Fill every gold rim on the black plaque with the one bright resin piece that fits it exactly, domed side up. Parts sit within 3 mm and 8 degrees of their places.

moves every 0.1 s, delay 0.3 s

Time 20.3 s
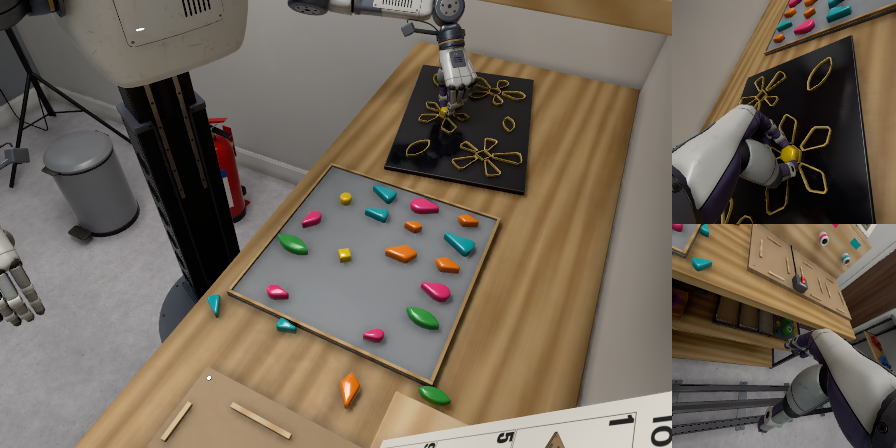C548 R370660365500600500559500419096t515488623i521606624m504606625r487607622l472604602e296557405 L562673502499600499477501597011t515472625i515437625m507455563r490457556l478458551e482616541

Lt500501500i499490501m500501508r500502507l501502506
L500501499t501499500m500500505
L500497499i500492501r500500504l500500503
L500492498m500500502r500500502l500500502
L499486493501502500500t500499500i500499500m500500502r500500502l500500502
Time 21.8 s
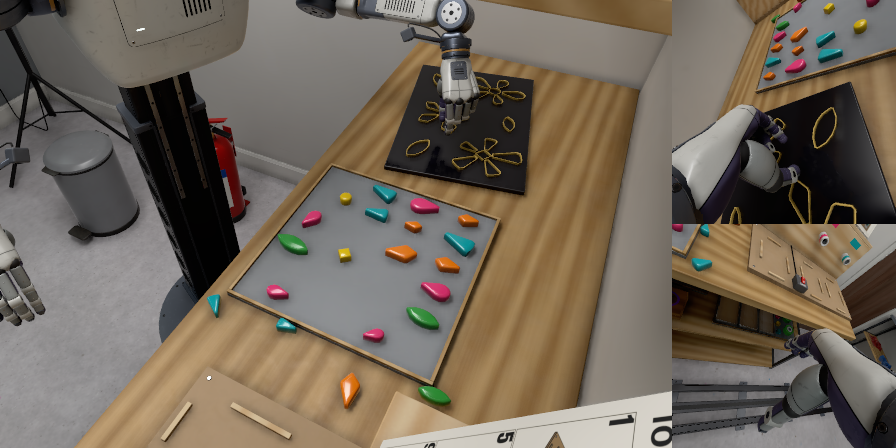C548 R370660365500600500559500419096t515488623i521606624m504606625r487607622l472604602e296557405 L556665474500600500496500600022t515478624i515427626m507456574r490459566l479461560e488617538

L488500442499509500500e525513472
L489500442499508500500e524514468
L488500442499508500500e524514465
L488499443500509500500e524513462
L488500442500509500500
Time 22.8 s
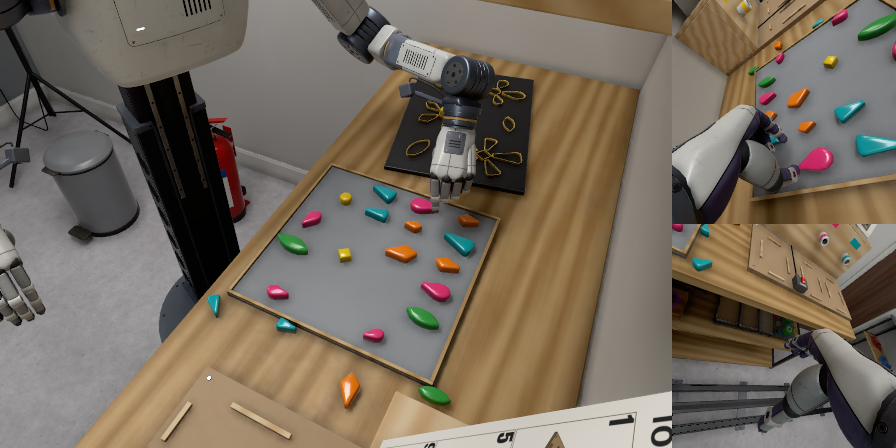C548 R370660365500600500559500419096t515488623i521606624m504606625r487607622l472604602e296557405 L543665415500600501527499596022t515478624i515427626m507456574r490459566l479461560e513629507

L488500442499509500500e505503443
L488501442499509500500e502500443
L488503443499509500500e501496444
L489506448500509499500e500493448
L490508454500508499500
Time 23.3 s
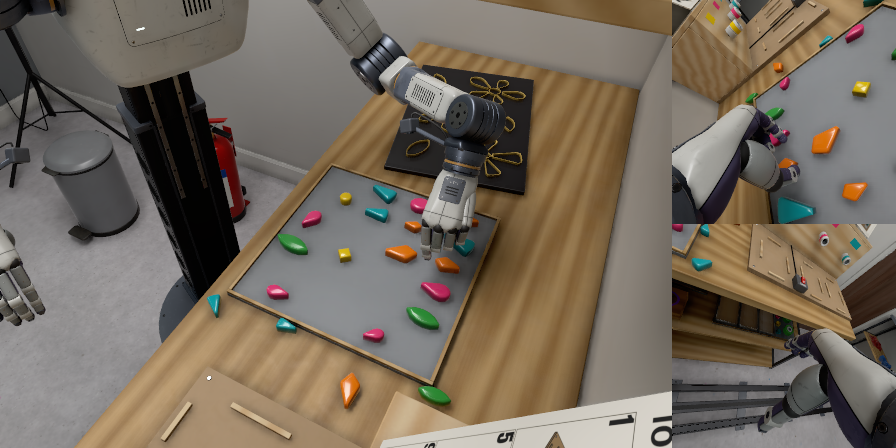C548 R370660365500600500559500419096t515488623i521606624m504606625r487607622l472604602e296557405 L536665385500600501542500591022t515478624i515427626m507456574r490459566l479461560e519632479

L493508465499507500500
L496507478499505500500
L498504490499503500500
L499501497
hold
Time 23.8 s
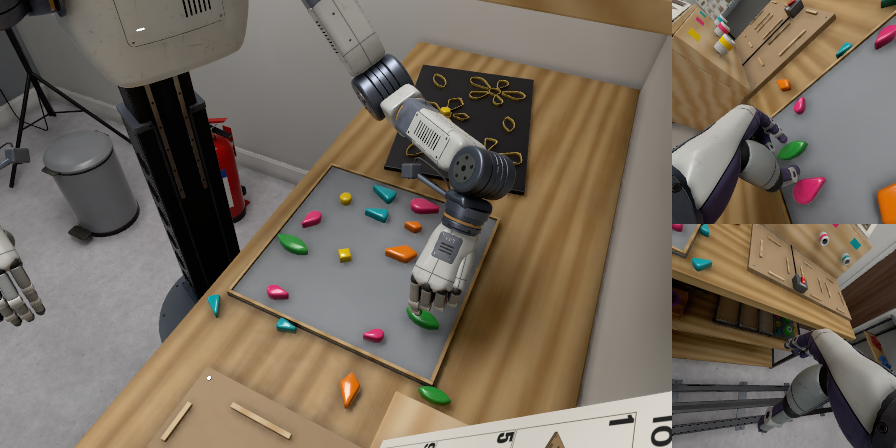C548 R370660365500600500559500419096t515488623i521606624m504606625r487607622l472604602e296557405 L530668360500600501555499583022t515478624i515427626m507456574r490459566l479461560e518628453

hold
hold
L500507500500501500500
L500513500t500495500i500506500
L500514500500501500500
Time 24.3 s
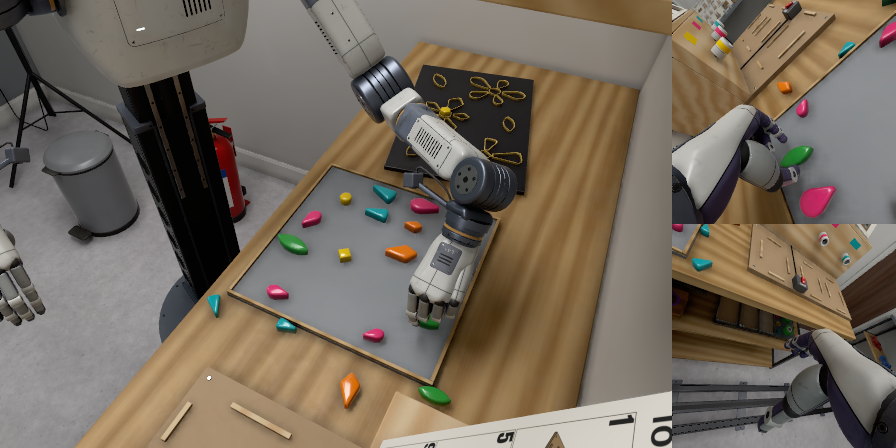C548 R370660365500600500559500419096t515488623i521606624m504606625r487607622l472604602e296557405 L530669357500600500558500582022t515478624i515427626m507456574r490459566l479461560e518627451

L500510500i500506500
L500506500t500496500i500507500
L500503500t500496500i501506500
Lt500496500i501507500
L500500500t500498500i501504499
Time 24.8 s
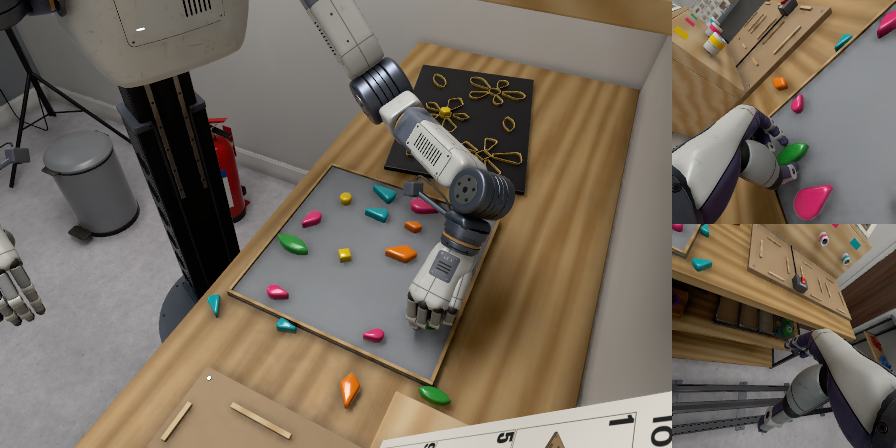C548 R370660365500600500559500419096t515488623i521606624m504606625r487607622l472604602e296557405 L530674357500600500559500581015t515474624i515432626m507456574r490459566l479461560e517628450

L500495500t500494498i501508497m500500498r500500498l500499498
L500488501500499500500t501491497i501510496m500500497r500500497l500500497
L501481507500495500500i501509497l501500497
L503478516500489500500t501489498i501509498m500500497r500500497l501500497
L505481531500484500500t501490498m500500497r500500497
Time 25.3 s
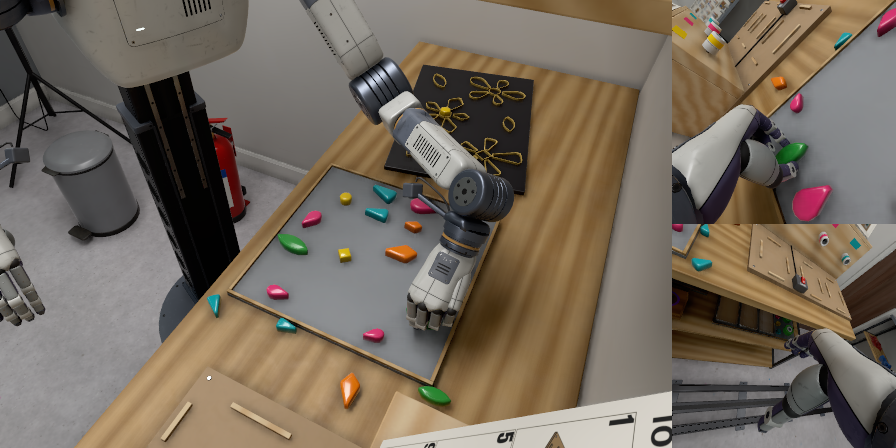C548 R370660365500600500559500419096t515488623i521606624m504606625r487607622l472604602e296557405 L530674357500600500559500581012t515473625i516437626m507456574r490459566l479461560e517628450

L508486544500481500500m500500497l500500497
L509492553500480500500i501510497m500500497r500500497l500500498
L510496557500480501500
L510499559501480501500m500500497r500499497l500499498e485507559
L510500558501481500500e481504556
